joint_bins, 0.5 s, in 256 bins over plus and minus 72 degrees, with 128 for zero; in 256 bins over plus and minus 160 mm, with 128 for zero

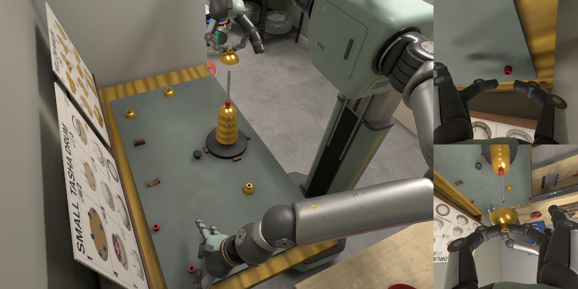R joints 128 44 -92 118 -61 34 15, 450 -37 1262, 8 52 -85, -98 19 3, 11, tips 0 -17 129, 23 80 144, 0 12 131, -23 79 144. L joints 94 58 -113 82 -39 9 3, 682 358 938, 44 -30 -84, 46 89 -8, 24, tips 0 22 129, 23 -100 131, 0 -20 131, -23 -102 130. Torso joints 774. Base. Camera 731 629 1680, -23 -63 -74, -94 34 0

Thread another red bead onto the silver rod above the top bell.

121 131 126 133 132 120 127 0 128 128 128 128 128 128 128 128 128 128 128 128 122 122 128 120 132 129 127 48 128 128 128 128 128 128 128 128 128 128 128 128 128 128 128 128
